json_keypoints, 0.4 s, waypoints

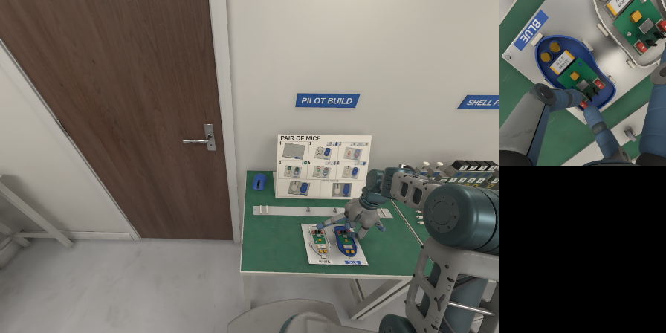R 368 -291 47, 1 4 -100, 99 -16 0, 10, tips 0 -15 157, 122 0 140, 0 15 157, -122 0 140. Base. Camera 24 151 707, 76 -11 -64, -15 -99 0
{"arm": {"points": [366.4, -295.9, 166.7, 352.7, -288.9, 46.7, 382.7, -293.7, 46.9], "thumb": [0.0, -14.5, 157.4], "index": [121.6, 0.0, 140.4], "middle": [0.0, 14.8, 157.3], "ring": [-121.5, 0.0, 140.5]}, "base": [0.0, 0.0, 0.000]}

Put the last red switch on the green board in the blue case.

{"arm": {"points": [365.4, -296.4, 161.1, 353.6, -289.0, 41.2, 380.6, -293.3, 41.4], "thumb": [0.0, -13.5, 156.5], "index": [122.2, 0.0, 140.0], "middle": [0.0, 13.3, 156.5], "ring": [-121.5, 0.0, 140.6]}, "base": [0.1, 0.0, 0.000]}
